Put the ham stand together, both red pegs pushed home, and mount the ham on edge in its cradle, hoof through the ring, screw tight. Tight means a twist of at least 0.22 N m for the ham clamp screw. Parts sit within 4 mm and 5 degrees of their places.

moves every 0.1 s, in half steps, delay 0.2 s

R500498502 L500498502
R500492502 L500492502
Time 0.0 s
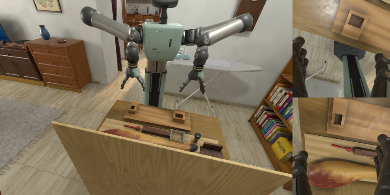C536 R481619437500600500600500502126t500425645i523574647m500574647r477574647e421522469 L582622436501600500400501497126t500576645i523426647m500426647r477426647e642523469

R500478502e502482498 L500478502e498482498
R500464502e502466498 L500464502e498466498
R500456504e502460498 L500456504e498460498
R500460504e502462498 L500460504e498464496
R500470502e504468496 L500472502e497470494
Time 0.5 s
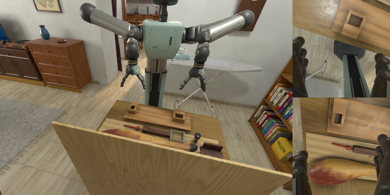C536 R481613437500600500600500502126t500425645i523574647m500574647r477574647e421518469 L582616436500600500400500497126t500576645i523426647m500426647r477426647e642519469

L500490502
hold
hold
hold
hold
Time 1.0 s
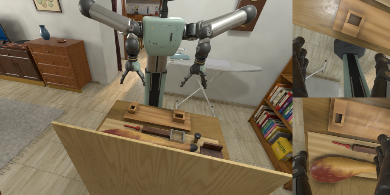C536 R481609437500600500600500502126t500425645i523574647m500574647r477574647e421512469 L582612436501600501400501497126t500576645i523426647m500426647r477426647e642513469

B500501499
B501508496
B502519491
B504531484
B505541479
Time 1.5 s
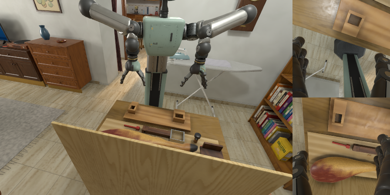C536 R482609437500600500600500501126t500425645i523574647m500574647r477574647e422512470 L582611436501600500400501498126t500576645i523426647m500426647r477426647e643513468

B506550475
B507557471
B508562468
B509563467
B509564467
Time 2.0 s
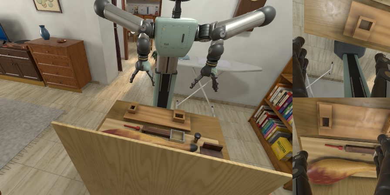C536 R499608439500600500600500492126t500425645i523574647m500574647r477574647e439512476 L598612429500600500400500507126t500576645i523426647m500426647r477426647e660513457

B508560469
B507556471
B506550474
B505542479
B504532484
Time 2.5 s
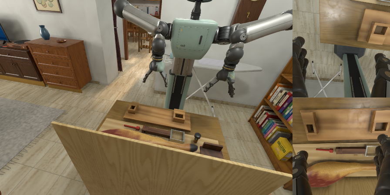C536 R520609439499600500598501480126t500425645i523574647m500574647r477574647e465512483 L617612417500600500402500519126t500576645i523426647m500426647r477426647e681513437

B502520489
B501508496
hold
hold
hold
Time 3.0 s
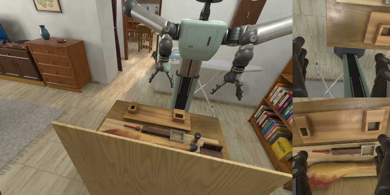C536 R527608438499600500597501476126t500425645i523574647m500574647r477574647e476512486 L624612412500600500403500523126t500576645i523426647m500426647r477426647e690512428

hold
hold
R505508491500508502500t500503500i500497500m500497500r500497500 L499506490498492500500t500497500i500503500m500503500r500503500
R502522482500520504500t500506500i500494500m500494500r500494500 L487514479496480502500t500493500i500507500m500507500r500507500
R500542466501536508500t500509500i500491500m500491500r500491500 L477528458494464503500t500490500i500509500m500509500r500509500
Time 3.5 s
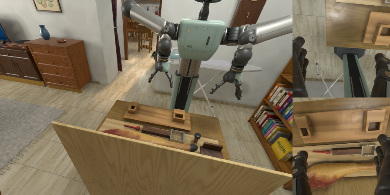C536 R527609438500600500597501475126t500425645i523574647m500574647r477574647e476512485 L623612412501600500403500523126t500576645i523426647m500426647r477426647e690513428

R502556449499552512500t500510500i500490500m500490500r500490500 L469540441490448503500t500489500i500510500m500510500r500510500
R505566439500560514500t500510500i500490500m500490500r500490500 L465546430489440505500t500490500i500510500m500510500r500510500
R507570437498562514500t500508499i500489499m500489499r500489499e557540423 L465548426487436510500t500492500i500511500m500511500r500511500
R507570439494564515500t500506499i500489499m500489499r500489499e560544428 L463548426487436512500t500494500i500511500m500511500r500511500
R507568441492562515500t500506500i500489500m500489500r500489500e563550434 L463546430489436511500t500495500i500511500m500511500r500511500
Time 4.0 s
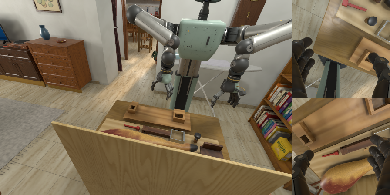C536 R527623425490599504577510437104t500438646i523559647m500559647r477559647e485518471 L616622397499600492402497480103t500562646i523441647m500441647r477441647e683519422

R505568441492562515500t500507500i500490500m500490500r500490500 L463546430489436511500t500494500i500511500m500511500r500511500
R505570439490562517500t500508499i500489500m500489500r500489500 L463546428488438514500t500493499i500511500m500511500r500511500
R505570439488560518500t500509500i500489500m500489500r500489500 L461546428488438516500t500491499i500511500m500511500r500511500
R505568439486560518500t500509500i500495500m500495500r500495500 L463548428490438517500t500491500i500512500m500512500r500512500
R505566439486560518500t500510500i500495500m500495500r500495500 L465546430490440517500t500490500i500512500m500512500r500512500
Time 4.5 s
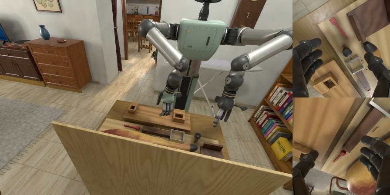C536 R528643408477597507525512404078t500447645i523543646m500543646r477543646e503533453 L605635376496598480432483429078t500553645i523457647m500457647r477457647e672532416

R506562445486554516500t500510500i500496500m500496500r500496500 L468542435490446517500t500490500i500512500m500512500r500512500
R503546461487540512500t500510500 L474530453492460515500t500490500i500505500m500505500r500505500
R501526478491524507500t500505500i500495500m500495500r500495500 L485518474495474509500t500490500i500505500m500505500r500505500
R499510490495510505500t500501500i500499500m500499500r500499500 L493504491496488504500t500489500i500503500m500503500r500503500
Rt500502500 Lt500488500
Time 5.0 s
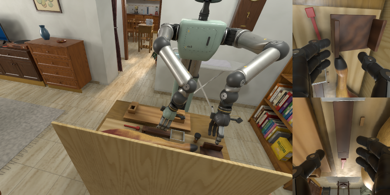C536 R529659393468594509476501403057t500460645i523535647m500535647r477535647e526553443 L597647358493595471477470407050t500539645i523472647m500472647r477472647e660546414

R500498504498500500500 Lt500497499i500503499m500503499r500503499
R500498504 L500498502500500500500t500489497i500507498m500507498r500507498
Lt500497500i500501500m500501500r500501500
Lt500495499i500501500m500501500r500501500
Lt500500501i500497501m500497501r500497501
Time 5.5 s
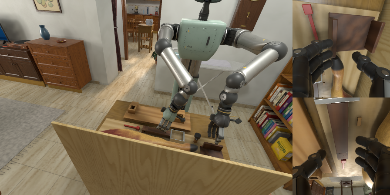C536 R529659392467594508475500403055t500462645i523535646m500535646r477535646e527554443 L596647358493595470479469407033t500528644i523478646m500478646r477478646e660547414

R498496504 L498496504
R499496506 L499496506
hold
R498498504
hold
hold
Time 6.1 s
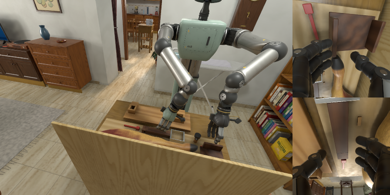C536 R528659393467594508475500403055t500462645i523535646m500535646r477535646e526554443 L596647358493595470479469407034t500527645i523475647m500475647r477475647e660547414

R498510504 L502508502e492504499
R495522505 L506522501e490510499
R493540505 L510540499
R493550505500502500500 L512552499498502500500
R496554504 L510556501
R498548504500500500500 L506552501
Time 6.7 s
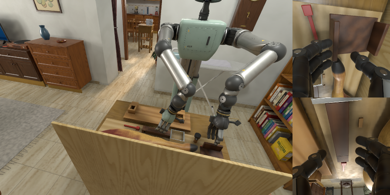C536 R527664393467594509475500403055t500462645i523535646m500535646r477535646e527558444 L597652358493595470479469407034t500527645i523475647m500475647r477475647e660549414

R500536504 L500542502
R498524502 L500532504
R498514504 L500522504
R500504504 L498510502
hold
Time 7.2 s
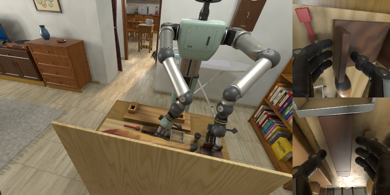C536 R527676393467594509474501403055t500462645i523535646m500535646r477535646e532568444 L599666357493595470478469408034t500527645i523475647m500475647r477475647e658557414

hold
Ri500501500
R498500504
Rt500502500i500499500m500498500r500498500 Lt500498500i500502500m500502500r500502500
Rt500505500i500495500m500495500r500495500 Lt500495500i500505500m500505500r500505500
L500496502i500505500m500505500r500505500
Rt500505499m500495500r500495500 Lt500495500i500505500m500505500r500505500
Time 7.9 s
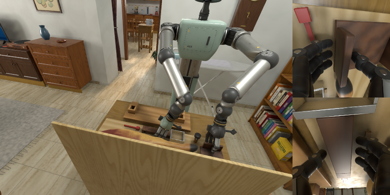C536 R527677393467594509474500403054t500463645i523535646m500534647r477534647e533568445 L598667357493595469478468408032t500526645i523476647m500476647r477476647e658558414

Rt500505499i500495500m500495500r500495500 Lt500495500i500505500m500505500r500505500
Rt500505500m500495500r500495500 Lt500495500i500505500m500505500r500505500
Rt500505500i500495500m500495500r500495500 Lt500495500i500505500m500505500r500505500
Rt500504500i500495500m500495500r500495500 Lt500495500i500502500m500501500r500501500
Rt500499500m500495500r500495500 Lt500495500i500499500r500499500
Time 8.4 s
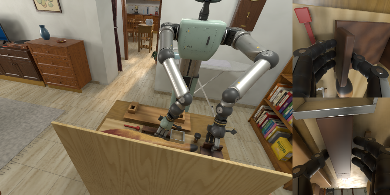C536 R527677392467594509474500403039t500470645i523530646m500526647r477526647e532568445 L598667357493595469478469408017t500518645i523484647m500484647r477484647e658558414

Rt500499500i500496500m500500499r500501500 Lt500495500i500499500
Ri500496500m500501500r500501500 L500498502t500495500
Ri500496500 Lt500499500i500501500m500501500r500501500
Ri500496500 Lt500491496i500507498m500507498r500507498
Ri500496500 Lt500482490i500512495m500513495r500512495
Rt500510498i500496499m500494499r500494499 Lt500475486i500516494m500516494r500516494
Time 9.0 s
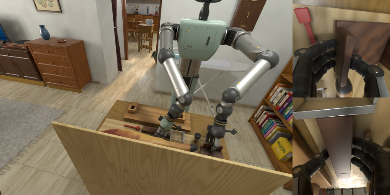C536 R527677392467594509474500403040t500469645i523526646m500526647r477526647e532568445 L599667357493595469478469408012t500513645i523484647m500483647r477483647e658558414

R501498506t500520494i500490498m500489497r500489497 Li500514494r500514494
R501494506t500528489i500486495m500485495r500485495 Li500514495r500514495
R499484506t500526490i500486496
R496472504t500526490i500484496m500484496r500484496
R489456505t500526490 L500494504
R475442507 L500490504
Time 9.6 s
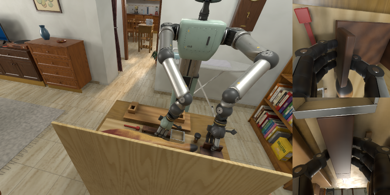C536 R527676393467594509474500403034t500472644i523524646m500524646r477524646e531566444 L599667357493595470478469407009t500512644i523486646m500485646r477485646e658558414

R447446514i500485495m500485495r500484495 L498478504
R422458521e437462510 L497464506
R404472525e431472516 L494446517
R402480526e436480520 L488432532500500498500
R416488524 L478424551
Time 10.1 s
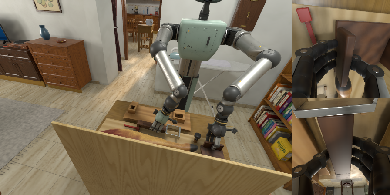C536 R516665395467594509474500403034t500472644i523524647m500524647r477524647e518557446 L598663358493595470478469407009t500512644i523486646m500485646r477485646e659556414

R440492519 L470426570500500498500
R467494512 L468436584502500498500
R491492505 L464442589502500498500e476462501
L461448593502500498500e468466502
R502494502 L459456597502500496500
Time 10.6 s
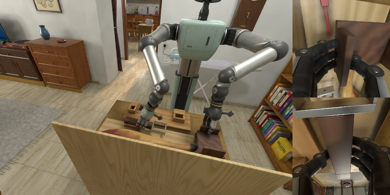C536 R496664400467594509474501403034t500472644i523524647m500524647r477524647e503553451 L591644375494596471478471407009t500512644i523486646m500485646r477485646e659542414

L456464604
L454472604502502498500e441464509
L454482604504502498500e425454515
L454490606504500496500e416460520
L456504606e416476522
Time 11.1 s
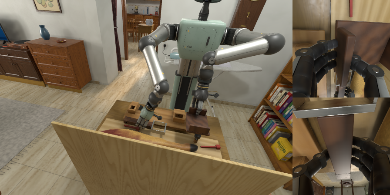C536 R496664400467594509474501403034t500472644i523524647m500524647r477524647e504553451 L580635399496596473476473407009t500512644i523486646m500485646r477485646e650536415

L458516602502500498500e415486526
L466528587502500498500e426506523
L474534568
L487532542502502500500
L496520517
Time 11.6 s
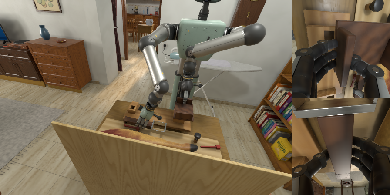C536 R496664400467594509474501403034t500472644i523524647m500524647r477524647e504553451 L568638425500597475476476406009t500512644i523486646m500486646r477485646e628530421

L501508506
hold
hold
hold
hold
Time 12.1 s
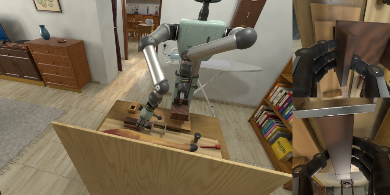C536 R496664400467594509474501403034t500472644i523524647m500524647r477524647e504553451 L566643431500597477475477406009t500512644i523486646m500486646r477485646e623534422

L504496502
R506492501 L506496501
hold
L504496502
R502494504 L502496502496500500500
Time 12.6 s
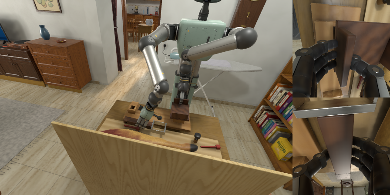C536 R496663400467594509474501403034t500472644i523524647m500524647r477524647e504553451 L566643431500597477475478406009t500512644i523486646m500486646r477485646e623534422

hold
L502498504
L505500507500498500500
L508504515
L511512527
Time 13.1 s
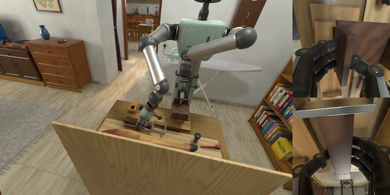C536 R496663400467594509474501403034t500472644i523524647m500524647r477524647e504553451 L566643431500597476475477406009t500512644i523486646m500486646r477485646e623534422

L514518537500498498500
L512516537
L512514533500498498500
L509510521
L505506511
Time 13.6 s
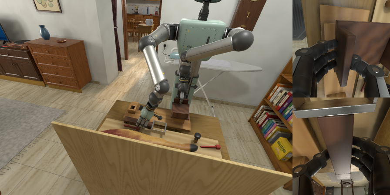C536 R496663400467594509474501403034t500472644i523524647m500524647r477524647e504553451 L568647438501597477476478405009t500512644i523486646m500486646r477485646e620537423

L504506504500500500500
L504506504
L502506502
L502504502
L502502504496500502500
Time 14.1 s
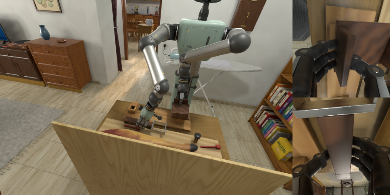C536 R496663400467594509474501403034t500472644i523524647m500524647r477524647e504553451 L570650440503598478476479405009t500512644i523486646m500486646r477485646e619540423

L502500504
L504502504495500505500
L507504505493500507500
L509506507491502509500
L509508507491502509500
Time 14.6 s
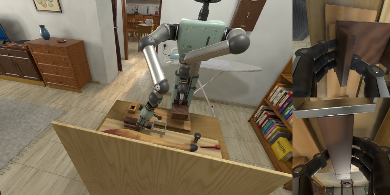C536 R496663400467594509474501403034t500472644i523524647m500524647r477524647e504553451 L570652441500597476477476406009t500512644i523486646m500486646r477485646e619541423

L509510507491500509500
L507512507491500509500
Rt500526491i500484494r500485495 L507516505
L504520502
L502522500
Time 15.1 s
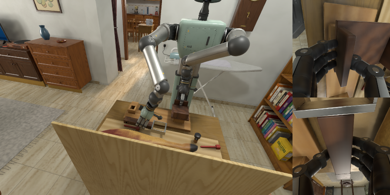C536 R496663400467594509474501403034t500472644i523524647m500524647r477524647e504553451 L571655442493595470478469407009t500512644i523486646m500486646r477485646e619544423

L504524502e496514502
L504522502
L502516500
L502508500
L502504500
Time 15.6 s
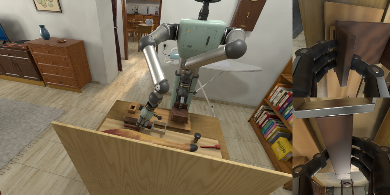C536 R496663400467594509474501403034t500472645i523523646m500524647r477524647e504553451 L571662442493595469478469408009t500512644i523486646m500485646r477485646e618548423

hold
hold
Lt500480489i500509497r500508498
L502502500t500487496i500500501m500504500r500500501
Lt500512506i500471506m500484504r500471506
Lt500544507i500432496m500459505r500432496
